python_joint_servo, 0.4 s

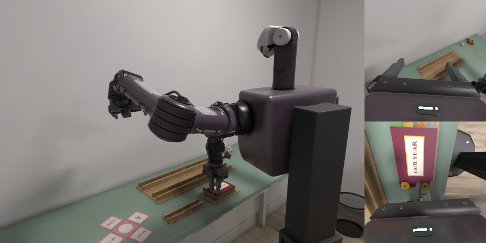R joints 86 -14 -107 92 -74 -4 81, 292 136 47, 0 0 -100, -91 -41 0, 22. L joints 70 132 -55 120 -38 37 -82, 400 472 420, 78 -29 -56, -30 -95 8, 110. Torso joints 790. Base. Camera -638 647 648, 90 -35 -25, -37 -93 -3
right.servo_j([1.503, -0.249, -1.868, 1.597, -1.292, -0.076, 1.420])
right.gripper.move(0.022)
left.servo_j([1.228, 2.302, -0.952, 2.096, -0.671, 0.639, -1.432])
left.gripper.move(0.110)
torso.move(0.790)
base.move(0.000, 0.000, 0.000)

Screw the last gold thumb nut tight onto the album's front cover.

right.servo_j([1.494, -0.248, -1.861, 1.592, -1.301, -0.079, 2.308])
right.gripper.move(0.037)
left.servo_j([1.228, 2.301, -0.950, 2.095, -0.672, 0.639, -1.432])
